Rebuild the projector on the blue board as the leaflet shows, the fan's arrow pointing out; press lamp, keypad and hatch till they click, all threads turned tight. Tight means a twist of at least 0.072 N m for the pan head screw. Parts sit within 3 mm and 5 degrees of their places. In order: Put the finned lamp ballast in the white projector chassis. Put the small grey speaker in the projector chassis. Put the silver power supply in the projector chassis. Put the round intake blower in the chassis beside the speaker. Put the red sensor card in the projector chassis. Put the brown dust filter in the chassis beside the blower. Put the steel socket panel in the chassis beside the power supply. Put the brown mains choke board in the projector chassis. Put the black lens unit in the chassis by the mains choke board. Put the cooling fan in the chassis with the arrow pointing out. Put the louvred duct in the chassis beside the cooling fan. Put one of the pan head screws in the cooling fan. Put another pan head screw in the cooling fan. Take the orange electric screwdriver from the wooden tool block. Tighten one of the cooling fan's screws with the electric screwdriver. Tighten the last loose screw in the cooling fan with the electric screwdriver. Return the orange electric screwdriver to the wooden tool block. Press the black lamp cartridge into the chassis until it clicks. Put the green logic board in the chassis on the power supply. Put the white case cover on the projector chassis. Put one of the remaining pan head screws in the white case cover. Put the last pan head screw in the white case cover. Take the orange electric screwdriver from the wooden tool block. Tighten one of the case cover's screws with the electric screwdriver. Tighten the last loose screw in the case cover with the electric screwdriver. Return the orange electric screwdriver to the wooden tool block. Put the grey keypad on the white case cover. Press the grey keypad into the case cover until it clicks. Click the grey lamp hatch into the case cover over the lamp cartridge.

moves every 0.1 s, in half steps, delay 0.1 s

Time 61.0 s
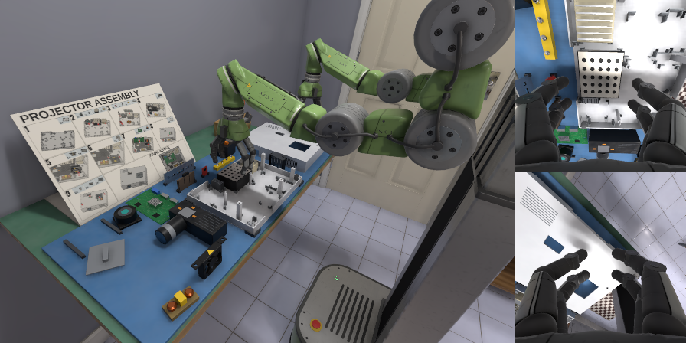C532 R556592507500600500598500520034t518475647i518525647m482525647r482475647e612543457 L486600422500600501584501446090t518553647i518447647m482447647r482553647e548549377

hold
hold
L501494497
L501490497
L502488499
L502490499
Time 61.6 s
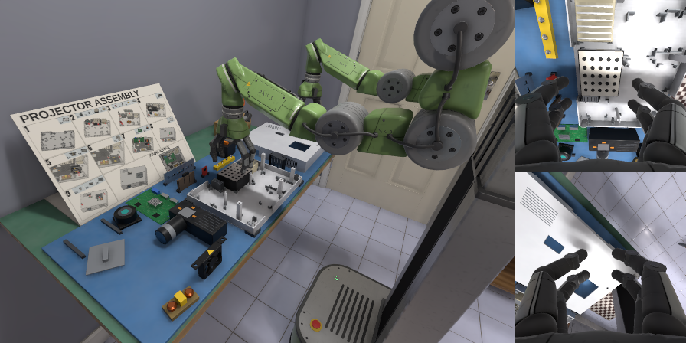C532 R556592507500600500598500520034t518475647i518525647m482525647r482475647e612543457 L486598422500600501584500446090t518553647i518447647m482447647r482553647e548549378

hold
L500496500
hold
hold
B500501500
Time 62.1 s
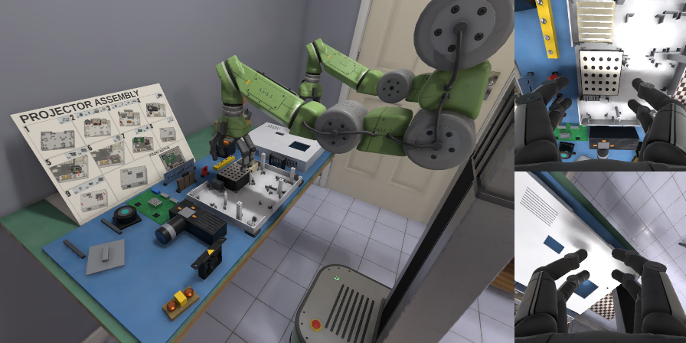C532 R556592507500600500598500520034t518475647i518525647m482525647r482475647e612543457 L486598422500600501584500446090t518553647i518447647m482447647r482553647e548548378

B504508500
B509522500
B515536500
B519546500
B520548500
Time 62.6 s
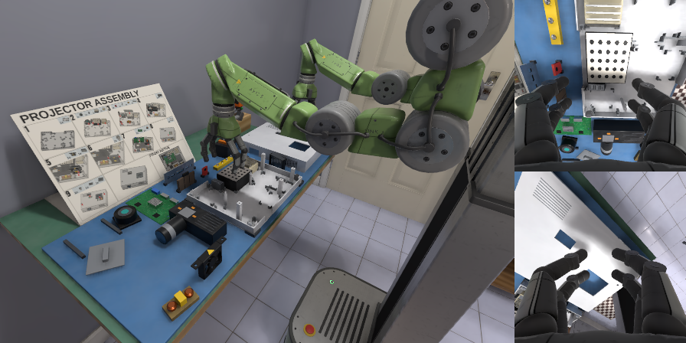C532 R541592498500600500598500520034t518475647i518525647m482525647r482475647e600543448 L471598412500600501584500446090t518553647i518447647m482447647r482553647e535548370

B518544500
B514534501
B508519500
hold
hold
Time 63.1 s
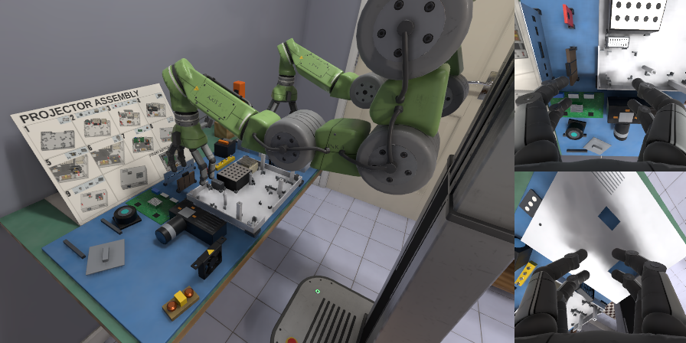C532 R529592490500600500598500520034t518475647i518525647m482525647r482475647e587543439 L459598405500600501584500446090t518553647i518447647m482447647r482553647e523548360

hold
hold
hold
hold
hold
